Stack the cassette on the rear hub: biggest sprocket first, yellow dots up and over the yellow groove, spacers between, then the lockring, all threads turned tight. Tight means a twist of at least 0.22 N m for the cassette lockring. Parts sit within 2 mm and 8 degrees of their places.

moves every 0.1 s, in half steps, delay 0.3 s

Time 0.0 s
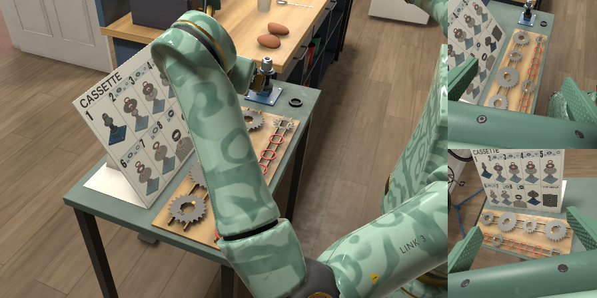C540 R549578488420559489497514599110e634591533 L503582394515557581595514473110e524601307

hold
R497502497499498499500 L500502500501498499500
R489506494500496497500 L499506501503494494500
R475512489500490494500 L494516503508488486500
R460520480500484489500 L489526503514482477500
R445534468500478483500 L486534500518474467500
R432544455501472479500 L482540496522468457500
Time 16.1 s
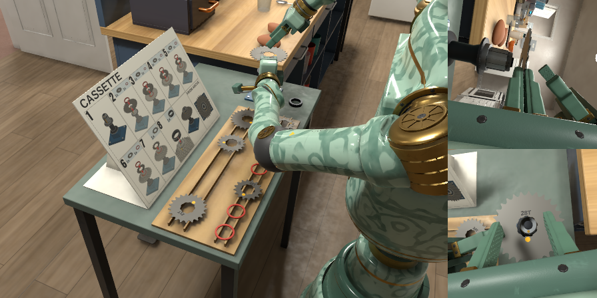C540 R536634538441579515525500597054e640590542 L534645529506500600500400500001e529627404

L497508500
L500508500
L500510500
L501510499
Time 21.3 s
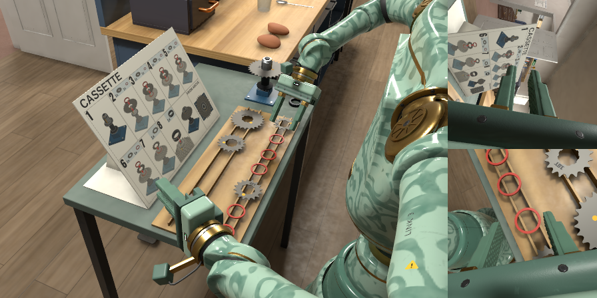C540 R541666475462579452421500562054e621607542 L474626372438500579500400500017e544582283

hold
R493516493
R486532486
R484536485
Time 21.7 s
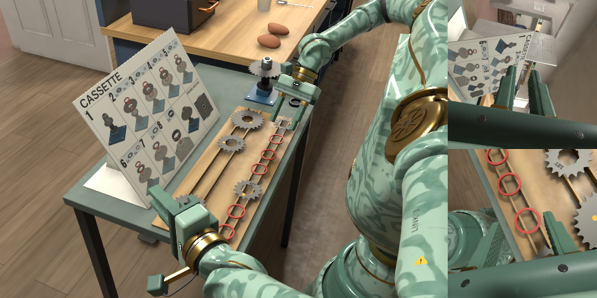C540 R541666475462579452421500562054e621607542 L473625370437500578500400501017e544581283

R487530490
R494524494
R500518497
hold
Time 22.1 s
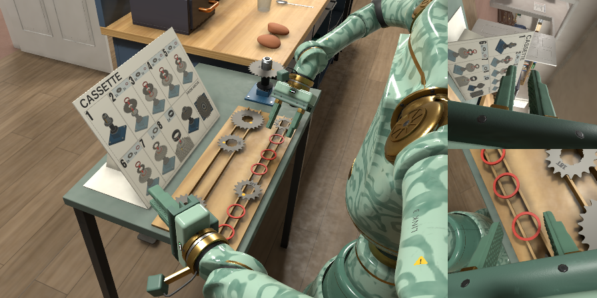C540 R538673472462579451421500562054e617612540 L473625370437500578500400500017e544581283

hold
hold
R500500500500500500485
hold
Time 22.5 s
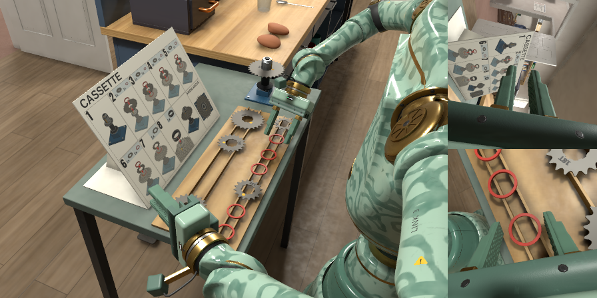C540 R538676472462579452421500562054e616614539 L473625370437500578500400500017e544581283

hold
hold
hold
hold
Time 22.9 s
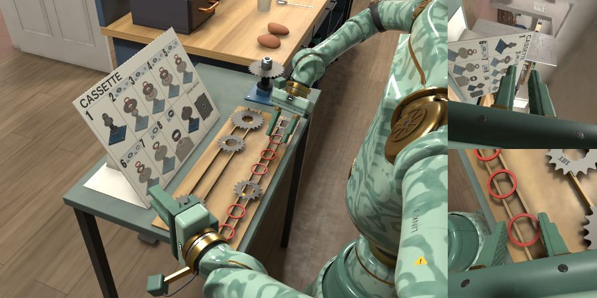C540 R538676472462579452421500562041e616614539 L473625370437500578500400500017e544581283

R500474503
R499448510500502500500
R497438540500508500500
R495440571500512500500
R493442595500516500500
R492444608500518500500
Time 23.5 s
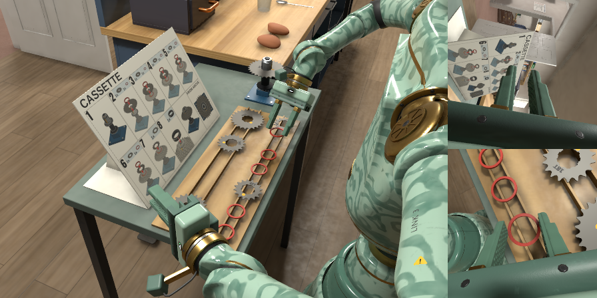C540 R538667476461579453423500564041e619609541 L473625370437500578500400500017e544581283

R492446610500518500500
R492446610500518500500
R492448610500518500500
R493452609500518500500
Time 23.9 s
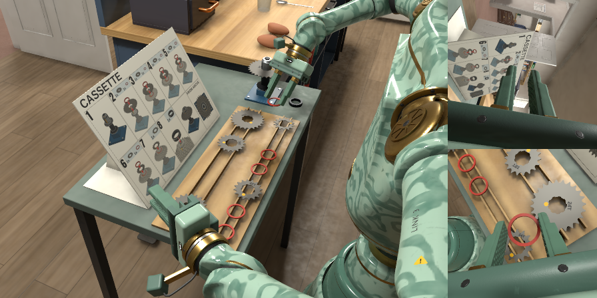C540 R536655498455579458432500573041e629599543 L473625370437500578500400500017e544581283

R493466600500516500500
R495478591503516500500
R495492582503514500500
R496500575500512500500
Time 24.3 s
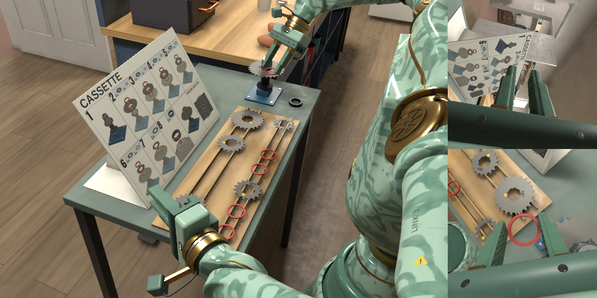C540 R535644521450578463442501581041e635594543 L473625370437500578500400500017e544581283

R497508551500510500500
R499512530
R500508511
hold
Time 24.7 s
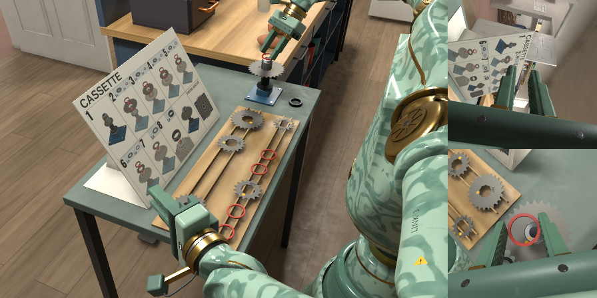C540 R534644537447579469450500586041e635594543 L473625370437500578500400500017e544581283

hold
R499504499
R497508497
R500510497
R501510499
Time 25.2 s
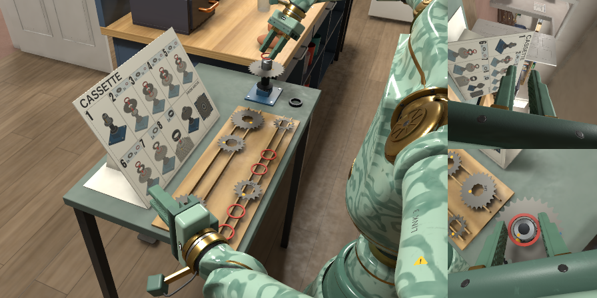C540 R534645538447579469450500586041e634594543 L473625370437500578500400500017e544581283

R501510499
R500512500
R500512500
R500512500
